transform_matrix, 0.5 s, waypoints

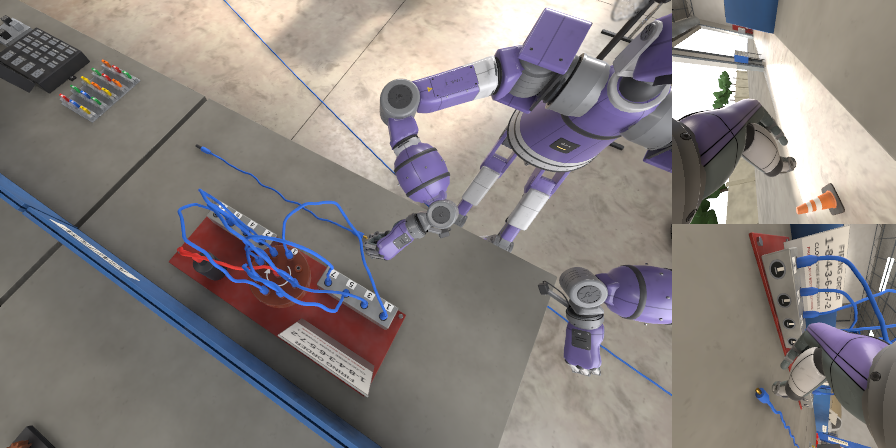R 536 -333 50, 0 -71 -71, 100 0 0, 13, tips 15 27 124, 15 66 125, 6 44 74, -10 40 66. L 531 258 50, -6 71 -71, -100 -8 0, 12, tips 15 -28 124, 16 -66 126, 6 -43 74, -10 -40 66. Base. Camera 823 -256 871, -32 -21 -92, -52 85 -1
right matrix: 0.003 1.000 -0.004 0.536 0.706 -0.005 -0.708 -0.333 -0.708 -0.001 -0.706 0.050; gripper: 0.013; thumb: 0.015 0.027 0.124; index: 0.015 0.066 0.125; middle: 0.006 0.044 0.074; ring: -0.010 0.040 0.066
left matrix: 0.058 -0.997 -0.059 0.531 -0.704 -0.083 0.705 0.258 -0.708 0.001 -0.707 0.050; gripper: 0.012; thumb: 0.015 -0.028 0.124; index: 0.016 -0.066 0.126; middle: 0.006 -0.043 0.074; ring: -0.010 -0.040 0.066
base: 0.000 0.000 0.000

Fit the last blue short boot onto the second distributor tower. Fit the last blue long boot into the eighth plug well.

right matrix: 0.003 1.000 -0.003 0.537 0.706 -0.005 -0.708 -0.333 -0.708 0.000 -0.706 0.050; gripper: 0.014; index: 0.015 0.067 0.126; middle: 0.006 0.043 0.074
left matrix: 0.058 -0.997 -0.059 0.531 -0.704 -0.083 0.706 0.257 -0.708 0.001 -0.706 0.050; thumb: 0.017 -0.027 0.124; ring: -0.010 -0.040 0.065
base: -0.001 -0.061 0.000
